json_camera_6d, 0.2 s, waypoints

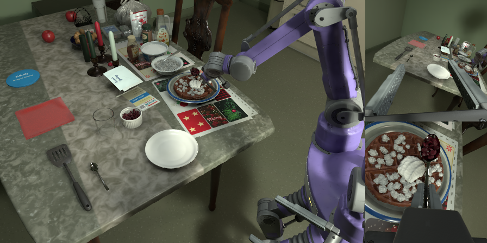R 104 -183 1355, -10 13 99, 78 -61 16, 8. L 166 192 582, -70 -38 60, 62 -75 25, 80. Camera 845, 0 -75 -67
{"right": {"position": [0.104, -0.183, 1.355], "rotation": [-0.621, -0.782, 0.045, 0.778, -0.608, 0.157], "gripper": 0.008}, "left": {"position": [0.166, 0.192, 0.582], "rotation": [-0.359, -0.545, -0.758, 0.616, -0.748, 0.246], "gripper": 0.080}}

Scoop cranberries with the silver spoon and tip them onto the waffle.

{"right": {"position": [0.109, -0.188, 1.356], "rotation": [-0.730, -0.682, 0.052, 0.682, -0.721, 0.125], "gripper": 0.000}, "left": {"position": [0.167, 0.192, 0.582], "rotation": [-0.359, -0.545, -0.758, 0.616, -0.748, 0.246], "gripper": 0.080}}
